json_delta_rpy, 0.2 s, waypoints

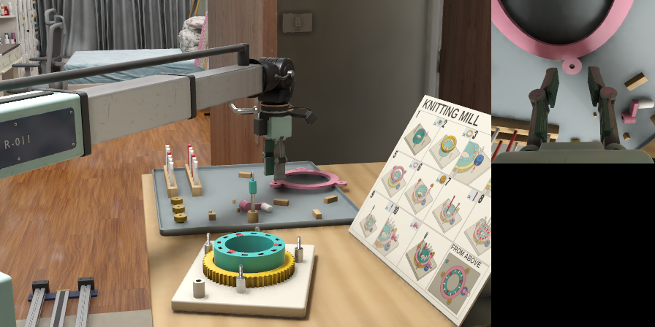R 991 162 53, 0 0 -100, -39 -92 0, 38. Base. Camera -260 -863 479, 72 64 -24, 66 -75 -1

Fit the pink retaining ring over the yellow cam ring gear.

{"arm": {"position": {"x": 0.7, "y": 0.7, "z": -16.0}, "rotation": {"roll": -0.3, "pitch": 0.3, "yaw": -0.5}}, "base": {"forward": 0.0, "left": 0.1, "turn_left": 0.0}}
